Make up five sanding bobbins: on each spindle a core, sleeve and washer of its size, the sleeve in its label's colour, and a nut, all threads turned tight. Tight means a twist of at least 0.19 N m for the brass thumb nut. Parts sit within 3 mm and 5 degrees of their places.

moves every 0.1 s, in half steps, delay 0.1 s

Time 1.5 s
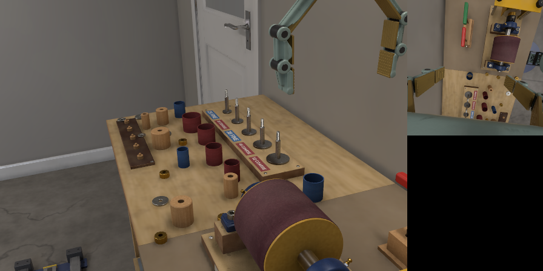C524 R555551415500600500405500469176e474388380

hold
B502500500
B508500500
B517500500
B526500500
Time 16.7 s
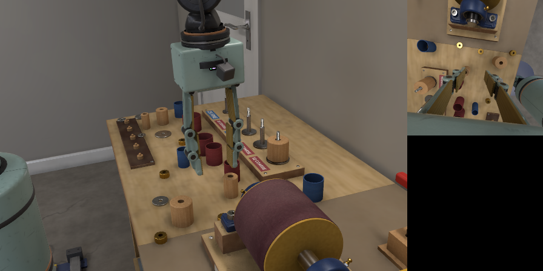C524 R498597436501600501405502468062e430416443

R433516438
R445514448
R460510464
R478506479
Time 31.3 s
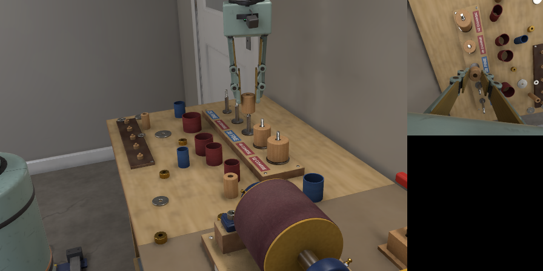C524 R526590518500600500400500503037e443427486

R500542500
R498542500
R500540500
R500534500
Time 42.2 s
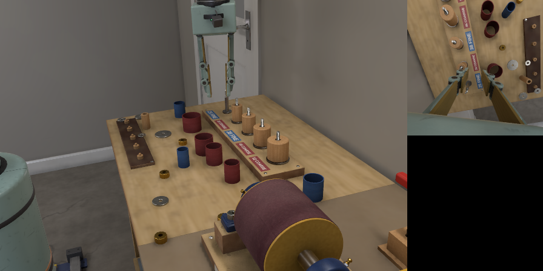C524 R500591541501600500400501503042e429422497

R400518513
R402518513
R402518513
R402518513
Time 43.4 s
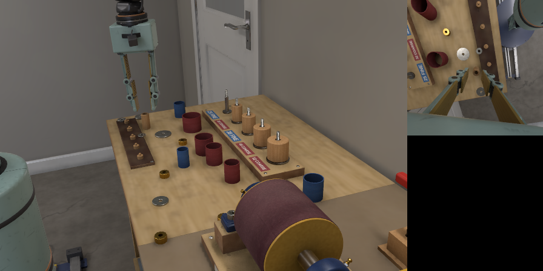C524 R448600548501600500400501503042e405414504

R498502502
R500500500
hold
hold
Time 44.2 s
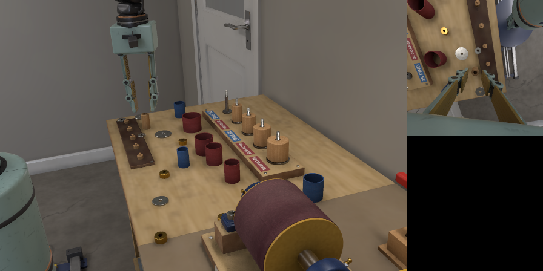C524 R447603548500600500400500503042e407416506

R500534500
R500530500
R498522500
R498512500
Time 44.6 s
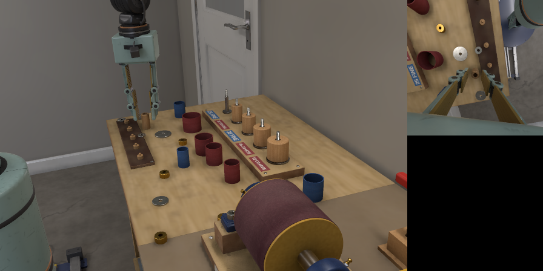C524 R447609548500600500400500503042e411419510

hold
hold
hold
R500500500500500500478
hold
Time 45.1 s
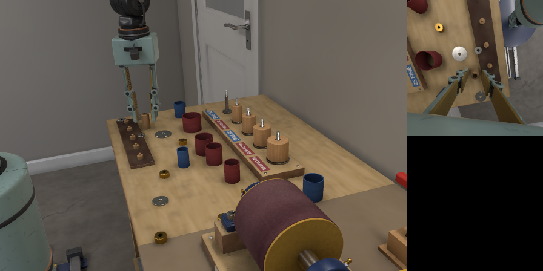C524 R447610548500600500400500503042e412419510

hold
hold
hold
hold
R502488500500500500495
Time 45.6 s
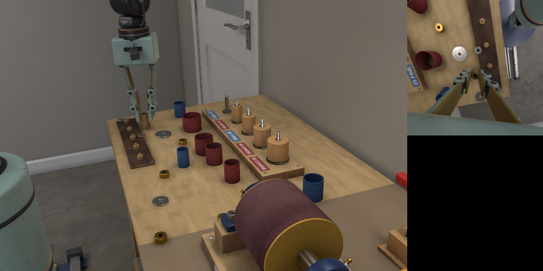C524 R447610548500600500400500503024e412419510

R502468500
R510450502
R526438505
R551440508
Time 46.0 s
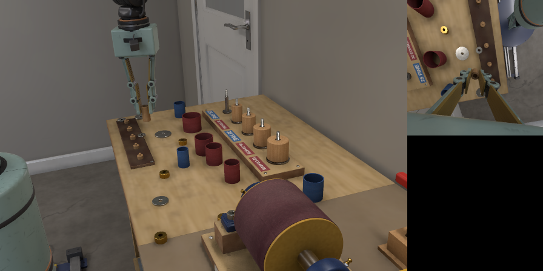C524 R450600549500600501400500503024e406415504

R579452514
R597468517
R600476518
R604478519
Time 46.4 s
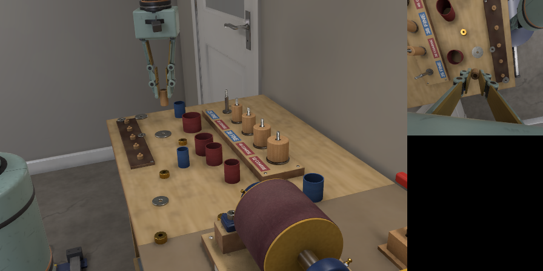C524 R469591552498600500400498503024e413416502

R604478519
R603478516
R603478516
R597478515
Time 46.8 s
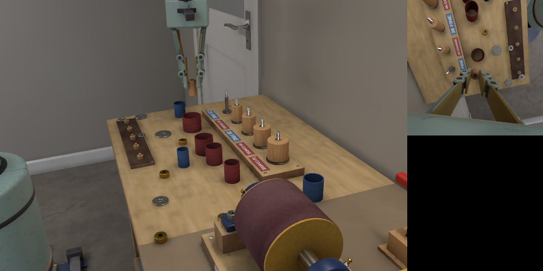C524 R491586556498600500400498503024e423421503

R589482516
R575490513
R559500512
R543506509
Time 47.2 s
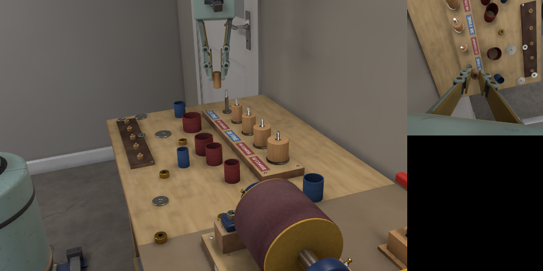C524 R508583559498600500400498503024e432427506

R527506505
R512504502
R504502501
hold
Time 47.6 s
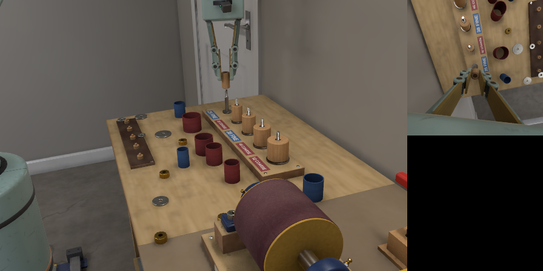C524 R511584560500600500400500503024e434428506

hold
hold
hold
R500512500
R500524500
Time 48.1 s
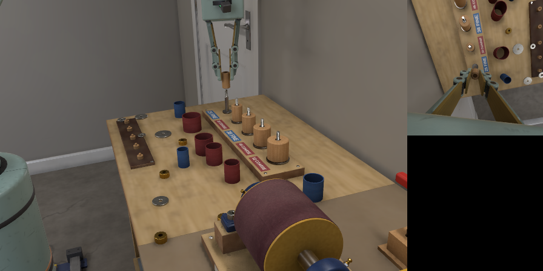C524 R511584560500600500400500503024e434429507

R500534500
R500536500
R500538500
R500540500
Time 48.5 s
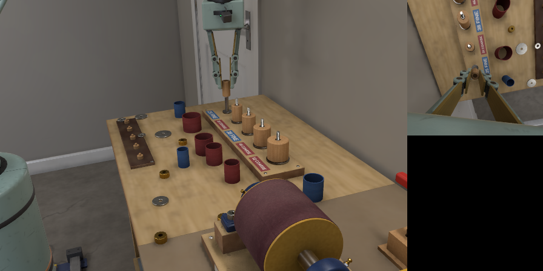C524 R511593560500600500400500503024e438432509

R500540500
R500540500
R500536500
R500530500
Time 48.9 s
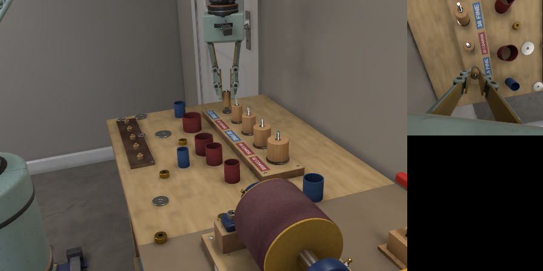C524 R511601560500600500400500503024e441435511

R500516500
hold
hold
R500500500500500500540
R500500500500500500540
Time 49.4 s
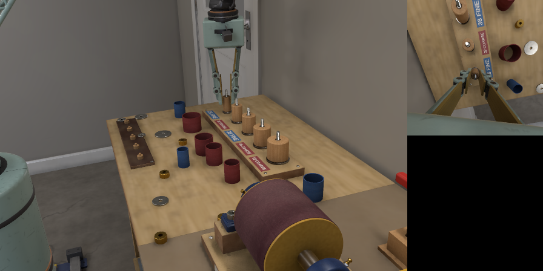C524 R511603560500600500400500503024e442436512

R500500500500500500540
R500500500500500500540
R500500500500500500528
hold
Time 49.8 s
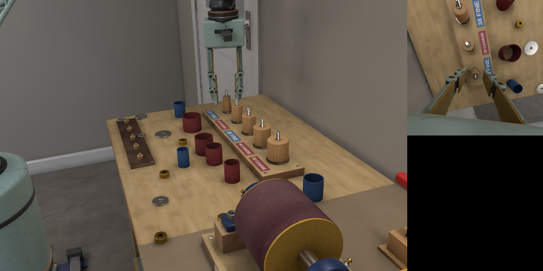C524 R511603560500600500400500503064e442436512

hold
hold
R496492497
R491476492
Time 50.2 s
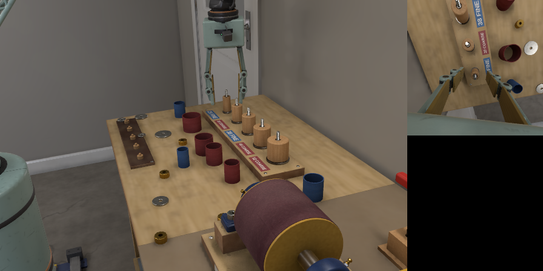C524 R511603560500600500400500503073e442436512

R480458486
R471444480
R467446479
R469462480
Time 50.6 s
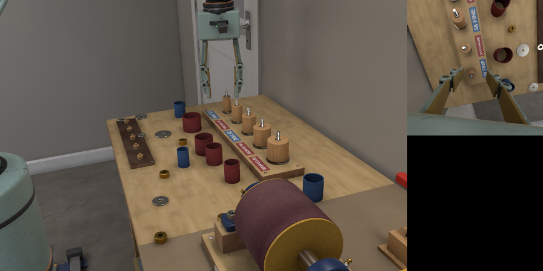C524 R507593557501600500400501503074e434428506

R464488477
R455512469
R445530460
R439540457
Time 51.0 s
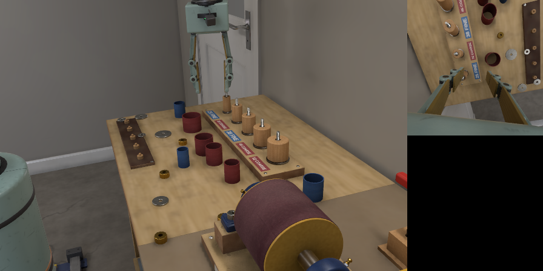C524 R498592551501600500400501503074e429424502

R441534460
R452528466
R466520475
R480512486
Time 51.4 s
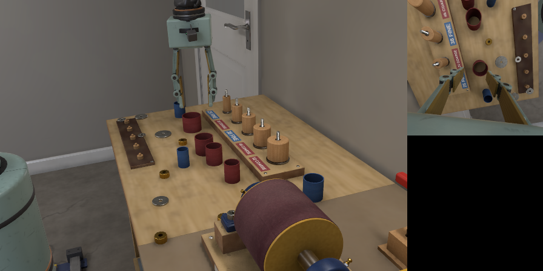C524 R486600542501600501400501503074e426422500

R491504494
R498502500
hold
hold
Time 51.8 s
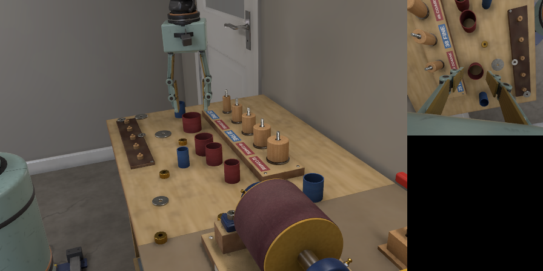C524 R484601541500600500400500503074e426422500

hold
hold
R498518500
R498536500
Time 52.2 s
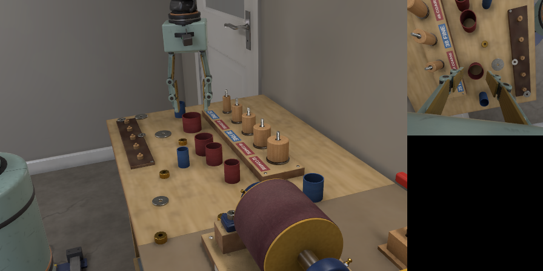C524 R484602541500600500400500503074e427422501

R498542502
R498534500
R500520500
hold
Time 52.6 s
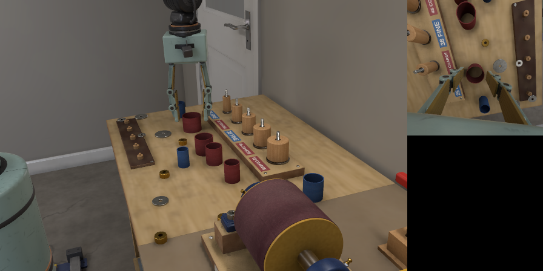C524 R484610541500600500400500503074e431426504

hold
hold
R500500500500500500480
hold
hold
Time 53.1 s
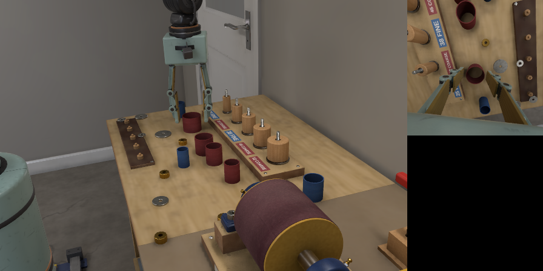C524 R484609541500600500400500503073e431426504

hold
hold
hold
R500498500
R500482500
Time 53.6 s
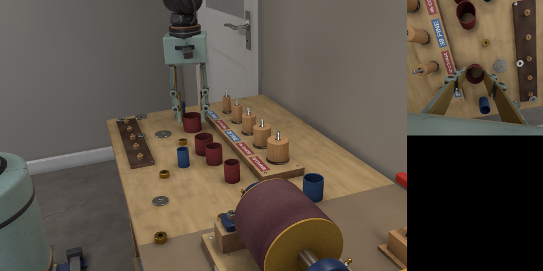C524 R484609541500600500400500503056e431426504

R500462498
R508444489
R521436476
R538444454
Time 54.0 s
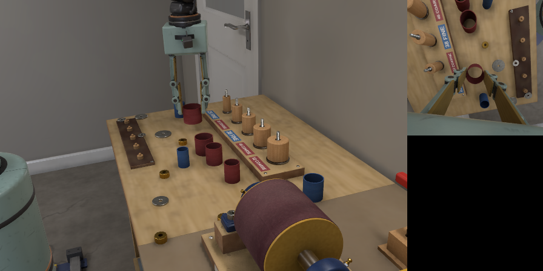C524 R486598539500600500400500503055e425421498

R552460435
R562474425
R562476425
R562478425
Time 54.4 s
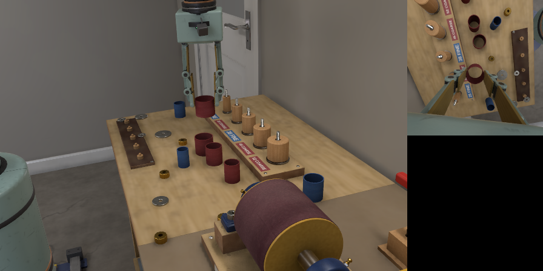C524 R499591524499600501400499503055e428419487

R564478423
R564480423
R564478423
R562478423
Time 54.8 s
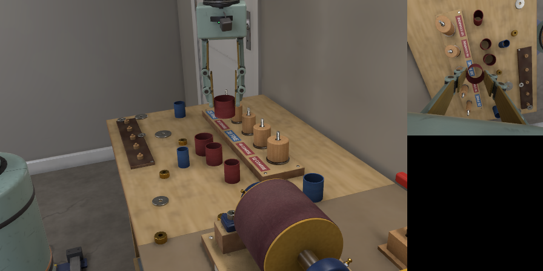C524 R513586507499600501400499503055e433419478

R562482423
R564488423
R565492421
R564496423
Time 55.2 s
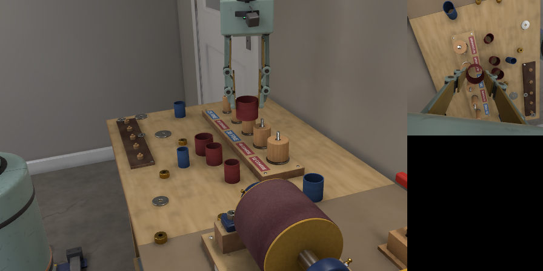C524 R527582490499600501400499503055e439422470

R561502427
R551508437
R540508451
R524506470
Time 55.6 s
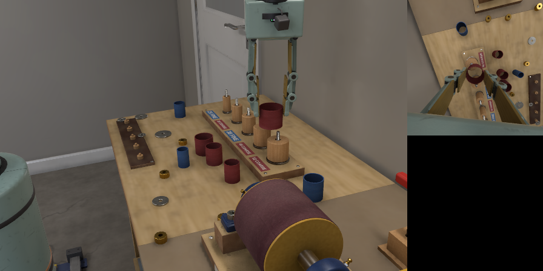C524 R538583477499600501400499503055e447426464

R513506484
hold
hold
R500500500
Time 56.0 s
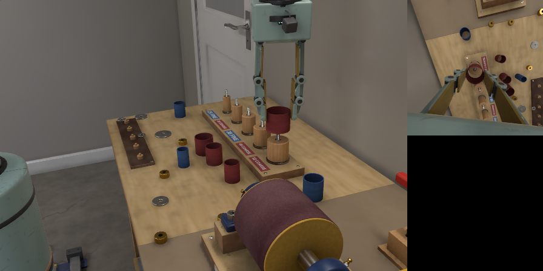C524 R540583475499600500400499503055e448426463

hold
hold
hold
R500512502
R500526502
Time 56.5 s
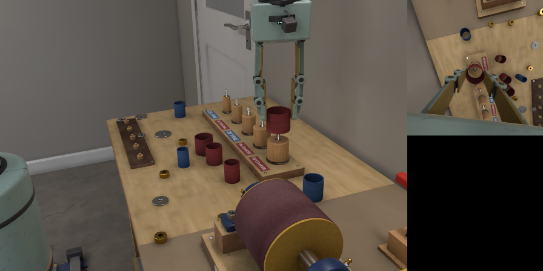C524 R540584475500600500400500503055e448427464

R502534500
R502532500
R500530500
R500530500
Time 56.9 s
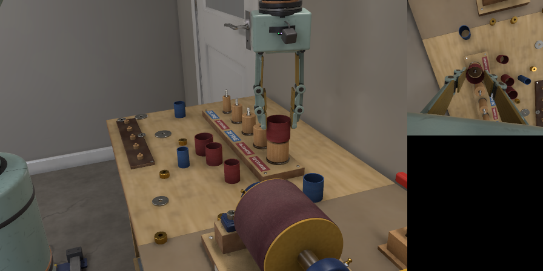C524 R540591475499600500400499503056e452430464

R500530500
R500534500
R498534500
R500534500
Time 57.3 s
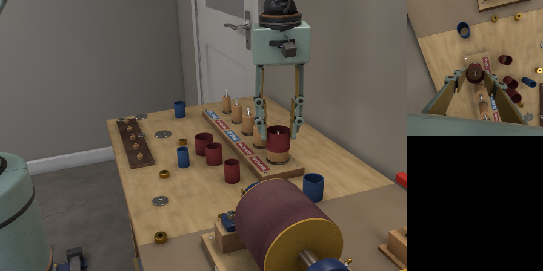C524 R540598475500600500400500503056e456432465

R500530500
R500526500
R500514500
R500508500
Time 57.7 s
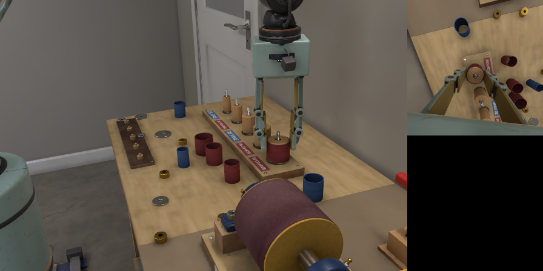C524 R540604475500600500400500503056e458435465

R500506500
hold
R500502500500500500510
hold
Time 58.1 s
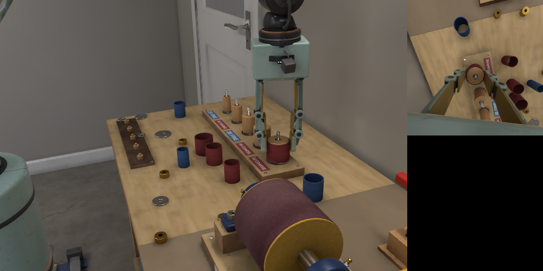C524 R540604475500600500400500503056e459435465

hold
hold
hold
hold
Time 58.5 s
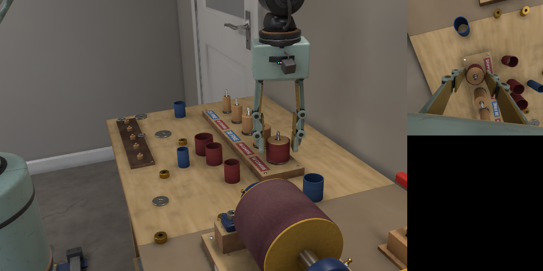C524 R540604475500600500400500503066e459435465

R500496500
R500480500
R500460500
R495438503
R488428508
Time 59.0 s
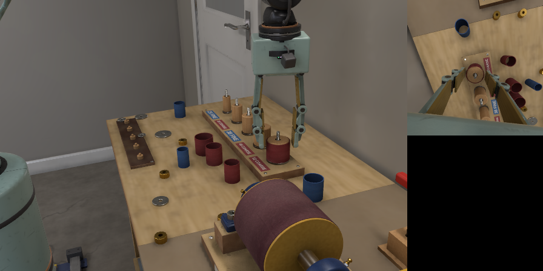C524 R540598475500600500400500503066e454431464

R461448521
R438480537
R421506548
R415518548
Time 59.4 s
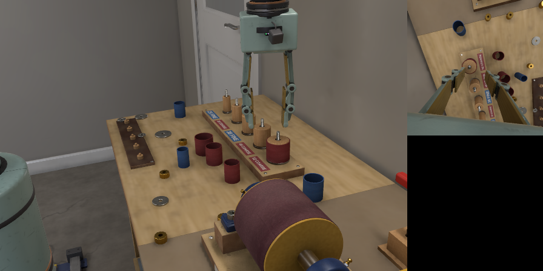C524 R530589481501600500400501503066e443424468

R413526550
R413528550
R413530550
R415528548
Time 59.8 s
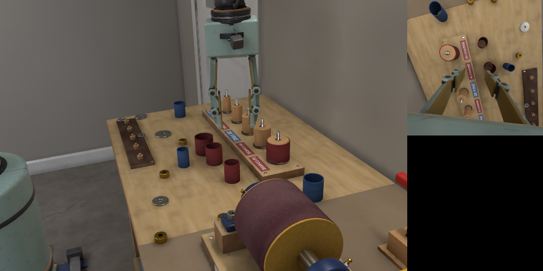C524 R511595491501600499400501503066e435420474

R429524541
R445520532
R463514521
R481506513
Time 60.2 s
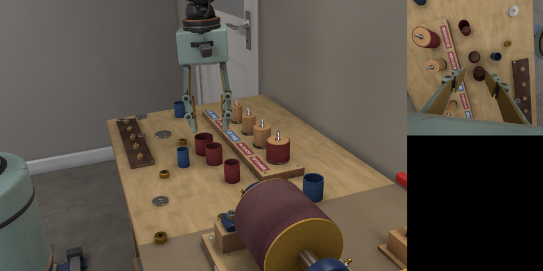C524 R496600500501600499400501503066e431419479

R495502503
hold
hold
R500500500
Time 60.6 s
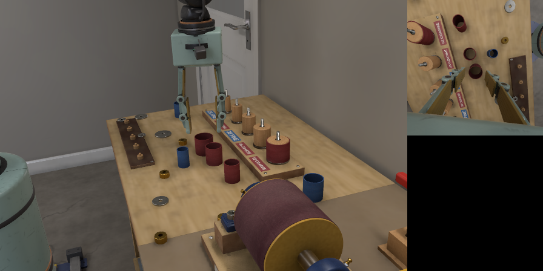C524 R495601500500600500400500503066e432419479

hold
hold
R498518502
R495536503
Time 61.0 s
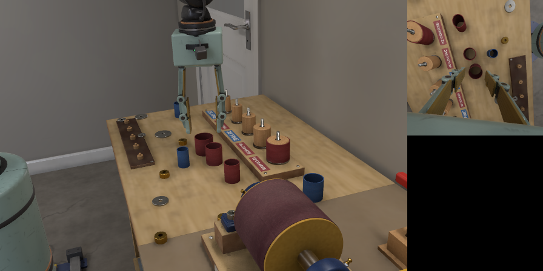C524 R494602501500600500400500503066e433419479

R498542502
R498536500
R500522500
hold
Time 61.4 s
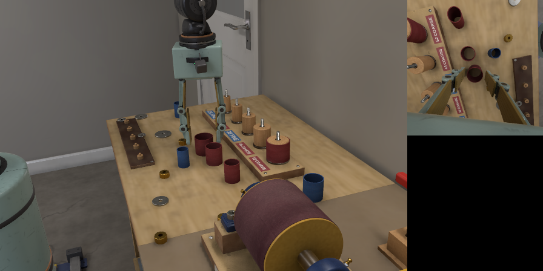C524 R494610501499600500400499503066e438423481

hold
hold
hold
R498500500500500500481
hold
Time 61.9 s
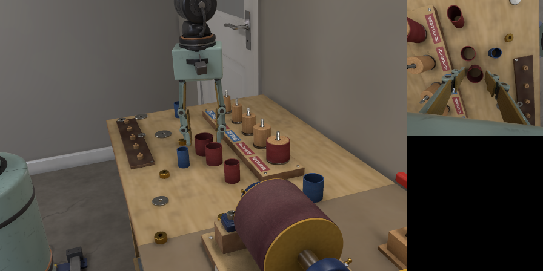C524 R494610501500600500400500503066e438423481

R500500500
hold
hold
hold
R500490500
